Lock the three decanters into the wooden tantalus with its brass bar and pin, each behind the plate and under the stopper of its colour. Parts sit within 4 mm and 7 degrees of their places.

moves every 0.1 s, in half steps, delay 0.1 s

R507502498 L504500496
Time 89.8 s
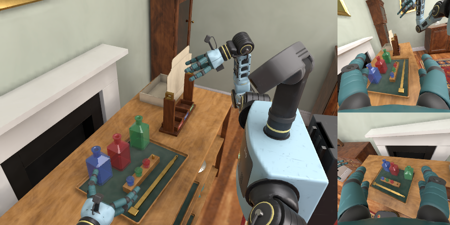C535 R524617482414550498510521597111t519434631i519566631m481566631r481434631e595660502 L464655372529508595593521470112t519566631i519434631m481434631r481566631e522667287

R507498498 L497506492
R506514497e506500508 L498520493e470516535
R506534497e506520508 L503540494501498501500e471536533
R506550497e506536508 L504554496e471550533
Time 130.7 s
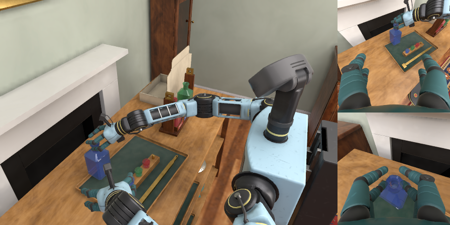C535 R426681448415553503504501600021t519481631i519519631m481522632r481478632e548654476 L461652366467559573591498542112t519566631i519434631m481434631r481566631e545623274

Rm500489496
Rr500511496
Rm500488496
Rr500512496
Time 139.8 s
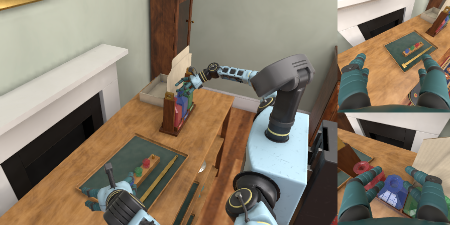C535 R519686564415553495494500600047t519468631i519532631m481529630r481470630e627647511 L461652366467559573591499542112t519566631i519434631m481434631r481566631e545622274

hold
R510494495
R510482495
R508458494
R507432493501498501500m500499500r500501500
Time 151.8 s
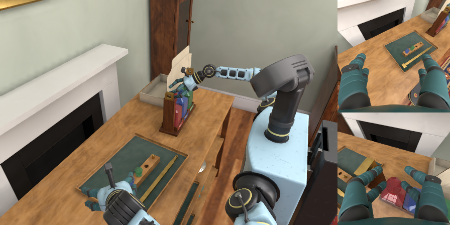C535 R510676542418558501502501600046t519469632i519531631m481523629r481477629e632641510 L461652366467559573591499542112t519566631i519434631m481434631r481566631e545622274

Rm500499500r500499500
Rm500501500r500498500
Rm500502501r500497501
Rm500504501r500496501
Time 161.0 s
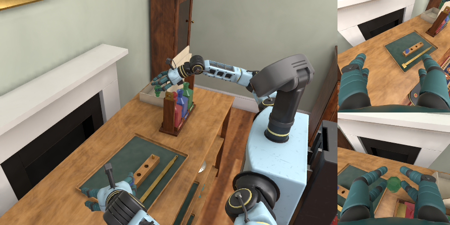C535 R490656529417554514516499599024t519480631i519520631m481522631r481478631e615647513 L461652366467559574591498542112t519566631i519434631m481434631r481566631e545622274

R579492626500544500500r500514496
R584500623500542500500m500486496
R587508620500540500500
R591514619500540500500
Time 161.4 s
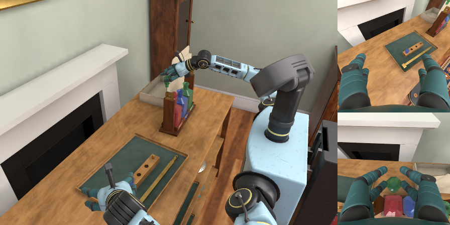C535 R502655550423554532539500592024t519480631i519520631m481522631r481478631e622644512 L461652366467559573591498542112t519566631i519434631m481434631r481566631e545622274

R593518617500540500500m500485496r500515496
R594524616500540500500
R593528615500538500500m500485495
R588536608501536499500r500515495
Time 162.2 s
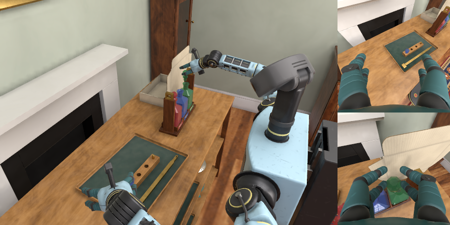C535 R528665584441555558570500571024t519480631i519520631m481522631r481478632e632640510 L461652366467559573591499542112t519566631i519434631m481434631r481566631e545622274

R516512509m500483494r500516494
hold
Rr500517494
R506500497
hold
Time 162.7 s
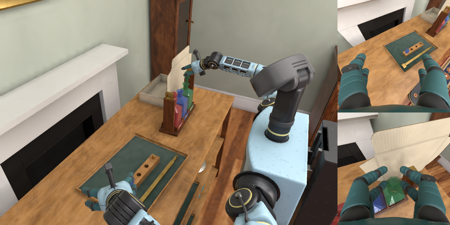C535 R530667587443556560572500569024t519480631i519520631m481522631r481478631e632640510 L461652366467559573591499542112t519566631i519434631m481434631r481566631e545622274

R504504498m500482494
R503512497504500501500
R500520497r500518494
R501526496
R503528497
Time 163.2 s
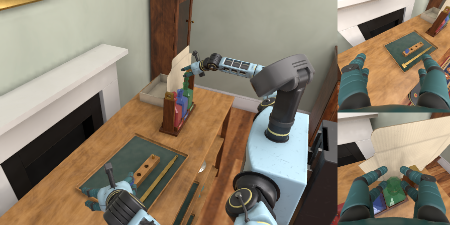C535 R530669587442555561572499569024t519480631i519520631m481522631r481478631e632640510 L461652366467559573591499542112t519566631i519434631m481434631r481566631e545622274

R506528497m500481493
R507526498
R507526498r500519493
R507522498
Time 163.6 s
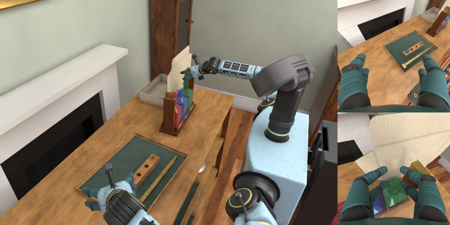C535 R529674587442555561572499569024t519480631i519520631m481522631r481478631e632641510 L461652366467559573591499542112t519566631i519434631m481434631r481566631e545622274

hold
Rm500480493
hold
hold
Rt500489500i500511500m500491495r500509495
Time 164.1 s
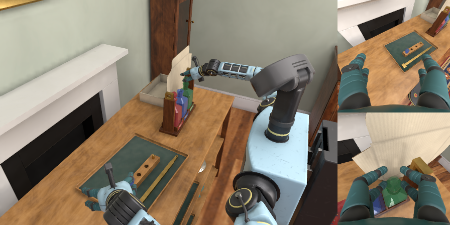C535 R529676587442555561572499569024t519480631i519520631m481522631r481478631e632641510 L461652366467559573591499542112t519566631i519434631m481434631r481566631e545622274

Rm500493495r500507495
Rm500495496r500505496
Rm500496497r500504497
Rm500497499r500502499
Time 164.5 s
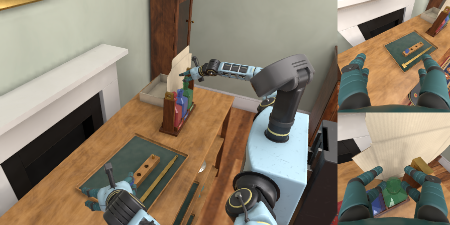C535 R529676587442555561572499569045t519469631i519530631m481523629r481477629e632641510 L461652366467559573591499542112t519566631i519434631m481434631r481566631e545622274

Rm500499499r500501500
Rm500501500r500499500
Rm500502501r500498501
Rm500503501r500497501
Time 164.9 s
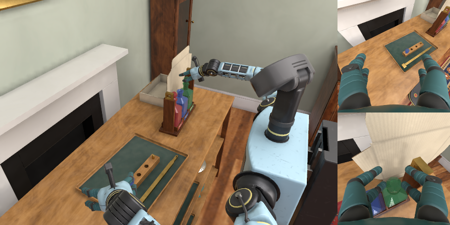C535 R529676587442555561572499569046t519469631i519531631m481524629r481476629e632641510 L461652366467559573591499542112t519566631i519434631m481434631r481566631e545622274

Rm500505501r500495501
Rm500506501r500494501
Rm500505501r500495501
hold
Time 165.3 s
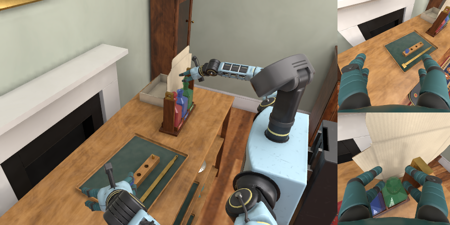C535 R529676587442555561572499569046t519469631i519531631m481529630r481471630e632641510 L461652366467559573591499542112t519566631i519434631m481434631r481566631e545622274

Rm500502501
hold
R506492497
R506482497
R503460494501500501500
R497442486501498501500
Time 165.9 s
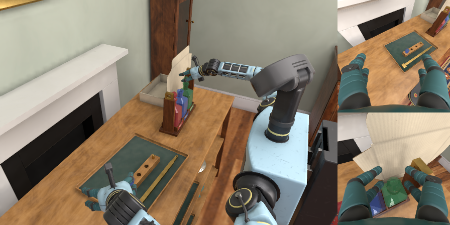C535 R529675587442555561572499569046t519469631i519531631m481532631r481469631e632641510 L461652366467559573591499542112t519566631i519434631m481434631r481566631e545622274

R483432465501492501500
R466436440501486501500
R446450417501478501500
R433464402500474500500e431528521
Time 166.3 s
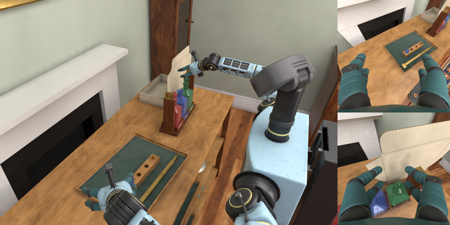C535 R526666583440554559570499572046t519469631i519531631m481532631r481469631e632641510 L462652366467559573591499542112t519566631i519434631m481434631r481566631e545622274

R426474392500472500500e423530521
R424480388500470500500e421530519
R423482386501470501500
R424486385500470503500
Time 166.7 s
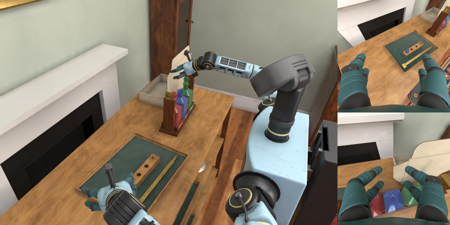C535 R514661566432555549558499581046t519469631i519531631m481532631r481469631e628642511 L461652366467559573591499542112t519566631i519434631m481434631r481566631e545622274

R424492385499468501500
R426496383499468501500
R428502381500466500500
R431508380500466500500
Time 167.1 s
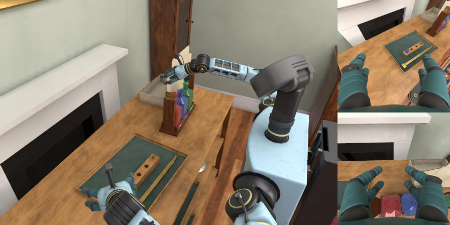C535 R500659548425555537544499590046t519469631i519531631m481532631r481469631e621644513 L461652366467559573591499542112t519566631i519434631m481434631r481566631e545622274

R434514380499466501500
R437522380499466501500
R441530379499466501500
R445538377500466500500
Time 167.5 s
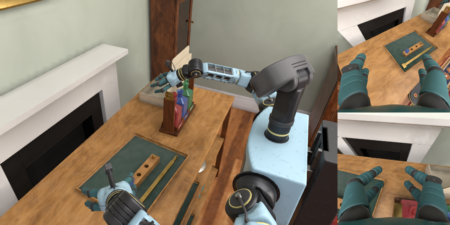C535 R488661529420555523526499596046t519469631i519531631m481532631r481469631e613647514 L461652366467559573591499542112t519566631i519434631m481434631r481566631e545622274

R451544377500464500500
R457550377500464500500
R462554377497464500500
R466558378497466500500e414534480
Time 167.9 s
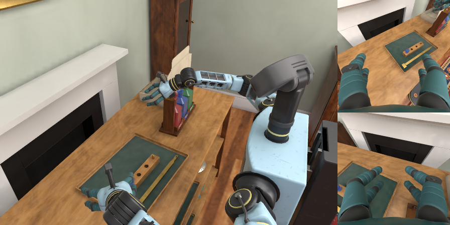C535 R478668509417555507507498600046t519469631i519531631m481532631r481469631e604652513 L461652366467559573591499542112t519566631i519434631m481434631r481566631e545622274

R471558376499466499500
R474558376500466500500
R476560373500466500500
R479560373500466500500
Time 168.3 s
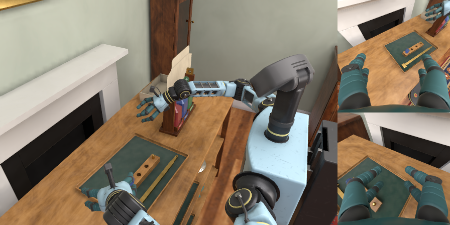C535 R472677489418556491488499599046t519469631i519531631m481532631r481469631e596656511 L461652366467559573591499542112t519566631i519434631m481434631r481566631e545622274

R482562373500466500500
R485562373500466500500
R488564373499466499500
R488564373499466499500
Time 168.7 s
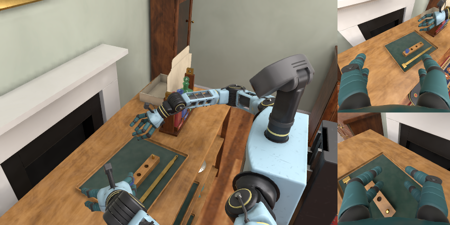C535 R468687468421556476470499595046t519469631i519531631m481532631r481469631e588662508 L461652366467559573591498542112t519566631i519434631m481434631r481566631e545622274

R489566374499466499500
R490566376500468500500
R493570381500470500500
R494570390500472500500
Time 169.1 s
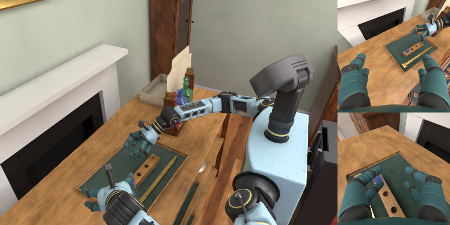C535 R464697448427556461452500588046t519469631i519531631m481532631r481469631e578667501 L461652366467559573591498542112t519566631i519434631m481434631r481566631e545622274

R497562415500478500500
R501550441500484500500
R505530469
R507516484
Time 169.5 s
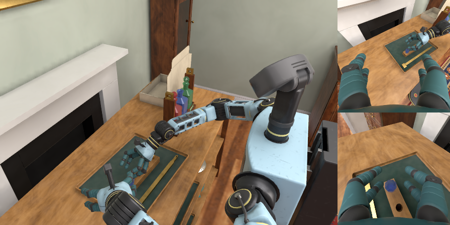C535 R462707433433556451441500581046t519469631i519531631m481532631r481469631e571672495 L461652366467559573591498542112t519566631i519434631m481434631r481566631e545622274

hold
hold
R507500498
hold
hold
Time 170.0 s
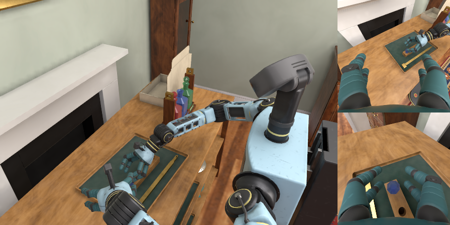C535 R462709431434556450439500580046t519469631i519531631m481532631r481469631e571673493 L461652366467559574591498542112t519566631i519434631m481434631r481566631e545622274

hold
R507500501
hold
R507500501
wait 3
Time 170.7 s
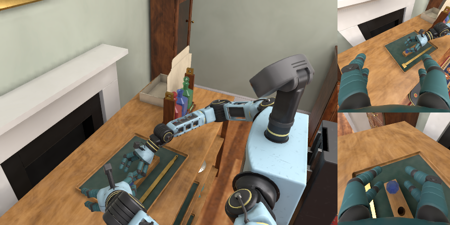C535 R462709432434556450439500580046t519469631i519531631m481532631r481469631e571673494 L461652366467559574591498542112t519566631i519434631m481434631r481566631e545622274

R510512495t500502500i500498500m500497500r500502500
R513526493t500505499i500492499m500492499r500508499
R513536493500502500500t500502500i500498500m500498500r500502500
R511538494t500505499i500493499m500493499r500507499
R511528497t500502500i500498500m500497500r500502500
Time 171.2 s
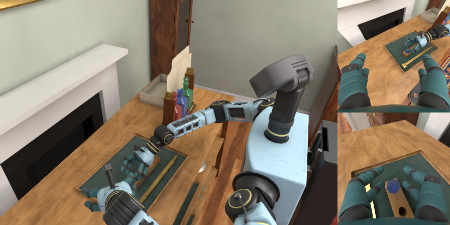C535 R462712431434556450440500580039t519472631i519527631m481527631r481473630e571674493 L461652366467559574591498542112t519566631i519434631m481434631r481566631e545622274

Rt500505499i500492499m500492498r500507499
R508506497t500499501i500502501m500502501r500498501
Rt500504501i500497501m500500501r500500501
Rm500501501r500498501
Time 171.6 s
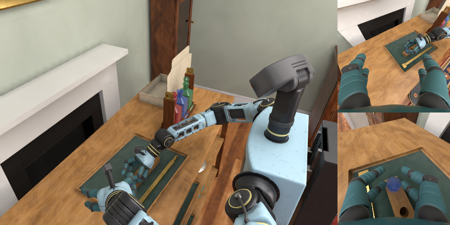C535 R462715431434556450440500580031t519475630i519523630m481523630r481476630e571675492 L461652366467559574591498542112t519566631i519434631m481434631r481566631e545622274

R508500497t500501500i500499500m500499500r500501500
Rt500504498i500493498m500492498r500508498
Rt500502500i500499500m500496500r500504500
Rt500504499i500496499m500496499r500504499
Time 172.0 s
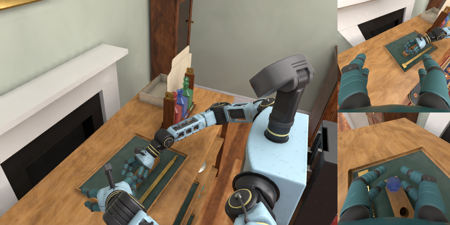C535 R462716431434556450440500580028t519478631i519521631m481523631r481476631e571675492 L461652366467559574591498542112t519566631i519434631m481434631r481566631e545622274

R508496497t500505499i500492498m500491498r500509498
R508482497t500508498i500488496m500486496r500513496
R508464497t500498501i500503501m500498500r500503500
R508452497m500498500r500503500
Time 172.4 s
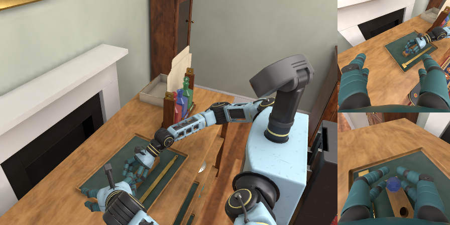C535 R462714431434556450440500580011t519485629i519512628m481522631r481477631e571675492 L461652366467559574591498542112t519566631i519434631m481434631r481566631e545622274

R507450498
R508464497r500505499
R507480498m500496499
Rr500505499
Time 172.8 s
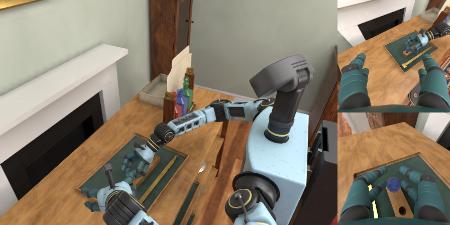C535 R462707431434556451440500580024t519480631i519520631m481523632r481477631e571672494 L461652366467559574591498542112t519566631i519434631m481434631r481566631e545622274

Rm500495499r500506499
hold
Rm500494498r500506499
R510496504r500507499
R510488515500504500500m500493498
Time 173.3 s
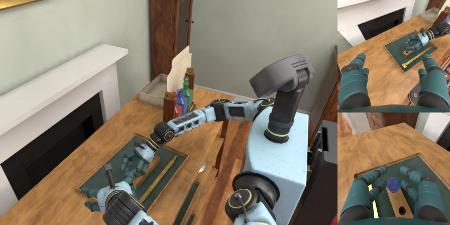C535 R462706431434556450440500580024t519480631i519520631m481523632r481477632e571672494 L461652366467559574591498542112t519566631i519434631m481434631r481566631e545622274

R511472538500510500500
R513456565500518500500m500493498r500508498
R516440589500524500500m500492498
R519432603501526501500
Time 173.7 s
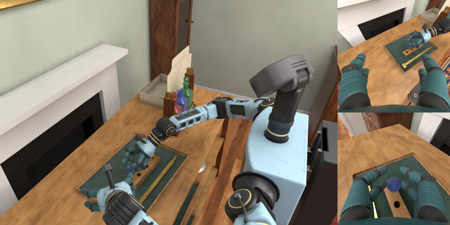C535 R463702438431556454445500584024t519480631i519520631m481523631r481477632e573670497 L461652366467559574591498542112t519566631i519434631m481434631r481566631e545622274

R519426611501528501500m500491498
R521426615500530500500r500509497
R521428618499532501500
R525432619499534501500m500490498
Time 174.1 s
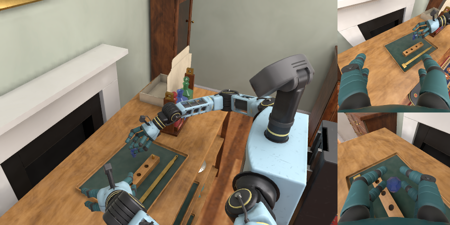C535 R466690456424556466459500591024t519480631i519520631m481523631r481478632e581665504 L461652366467559574591498542112t519566631i519434631m481434631r481566631e545622274

R526436621500534500500r500509497
R529438624500534500500r500510497
R531442625500536500500m500489497
R534444625501536501500
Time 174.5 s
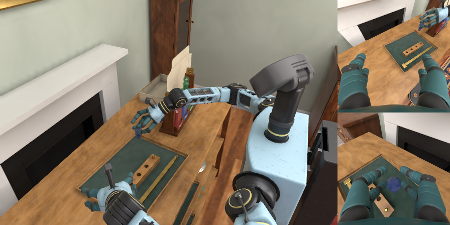C535 R469680476419555480476500597024t519480631i519520631m481523632r481478631e590660509 L461652366467559574591498542112t519566631i519434631m481434631r481566631e545622274

R535446623501536501500
R536448625501538501500m500488496r500511496e512474508
R538450626499538501500
R541452626499538501500
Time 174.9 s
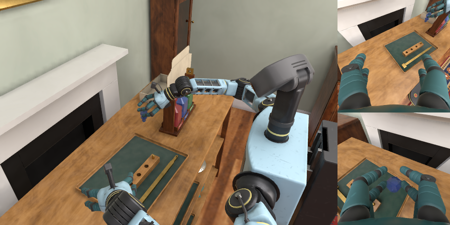C535 R474671497416555497496499600024t519480631i519520631m481522632r481478631e599655512 L461652366467559574591498542112t519566631i519434631m481434631r481566631e545622274

R545456625500540500500m500488496r500512496
R549458626500540500500
R553462624500540500500m500487496
R560466623500540500500r500513496
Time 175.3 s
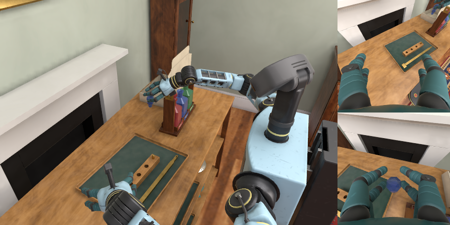C535 R481664517418555515518500598024t519480631i519520631m481522631r481478631e606650513 L461652366467559574591498542112t519566631i519434631m481434631r481566631e545622274

R567470618501542501500
R574476617501542501500
R581484612500542500500r500514496
R591492608500542500500m500486495
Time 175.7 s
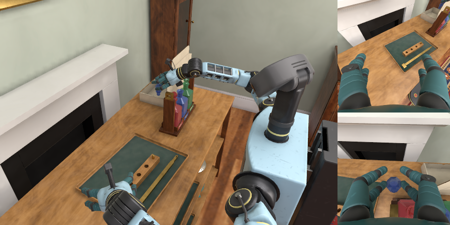C535 R491659537423555533539500592024t519479631i519520631m481522631r481478631e613647514 L461652366467559574591498542112t519566631i519434631m481434631r481566631e545622274

R599500602500542500500
R605508596500542500500
R605520587500540500500r500515496
R600532580500536500500
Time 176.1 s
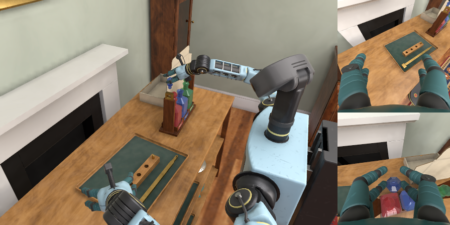C535 R507660553433555549559500581024t519479631i519520631m481522631r481477631e623644512 L461652366467559574591498542112t519566631i519434631m481434631r481566631e545622274

R584540565500530500500m500486495r500516496
R562540548500522500500m500485495
R540530527500514500500
R523518513r500516495
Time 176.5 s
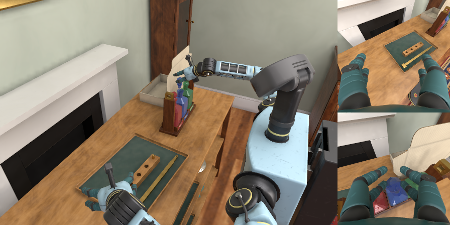C535 R519666564441556559571500571024t519480631i519520631m481522631r481478632e631641510 L462652366467559573591499542112t519566631i519434631m481434631r481566631e545622274

hold
Rr500517494
Rm500484495
hold
Rr500517494
hold
